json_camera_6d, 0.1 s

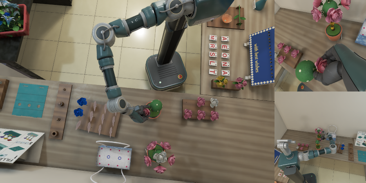R 61 104 977, 64 -30 71, 17 95 24, 11, tips 15 27 124, 16 62 125, 7 44 66, -10 42 59, -22 40 54. Base. Camera 1238, 0 -22 -97
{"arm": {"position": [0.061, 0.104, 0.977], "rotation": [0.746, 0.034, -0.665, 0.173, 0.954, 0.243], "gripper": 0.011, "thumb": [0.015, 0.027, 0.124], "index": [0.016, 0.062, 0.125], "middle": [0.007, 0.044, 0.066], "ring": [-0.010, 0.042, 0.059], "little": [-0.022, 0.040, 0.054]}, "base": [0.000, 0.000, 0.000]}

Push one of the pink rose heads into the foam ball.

{"arm": {"position": [0.062, 0.104, 0.977], "rotation": [0.746, 0.034, -0.665, 0.173, 0.954, 0.243], "gripper": 0.000, "thumb": [0.015, 0.035, 0.123], "index": [0.016, 0.055, 0.123], "middle": [0.007, 0.044, 0.066], "ring": [-0.010, 0.042, 0.059], "little": [-0.022, 0.040, 0.053]}, "base": [0.000, 0.000, 0.000]}
